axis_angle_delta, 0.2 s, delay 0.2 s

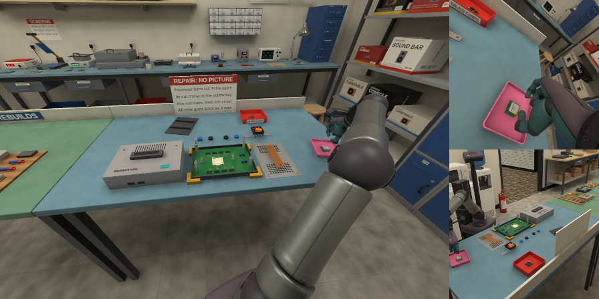R 399 -576 922, 0 0 -100, 84 -55 0, 18, tips 17 24 107, 17 70 108, 6 43 74, -10 40 66, -21 39 60. Base. Head -24 37. Camera 20 116 1341, 73 -32 -61, -41 -91 0

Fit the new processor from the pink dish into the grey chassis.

position: 0.2 0.0 -4.4; rotation: -0.12 0.18 0.98 1.4; gripper: 1.8; thumb: 0.0 0.0 0.0; index: 0.0 0.0 0.0; middle: 0.0 0.0 0.0; ring: 0.0 0.0 0.0; little: 0.0 0.0 0.0
base: 0.0 0.0 0.0
